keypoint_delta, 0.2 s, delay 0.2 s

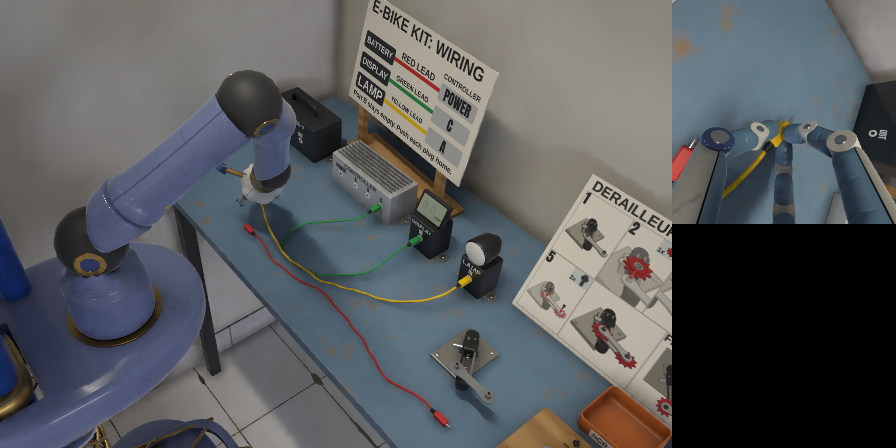R -173 990 1172, -23 73 64, 71 -32 62, 8, tips 0 -14 146, 7 4 143, -12 7 145. Base. Camera 1882, 1 68 73, 100 -1 0

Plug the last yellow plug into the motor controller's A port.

R505471497519497511510502499t500504498i499500499m503494498 B500500500
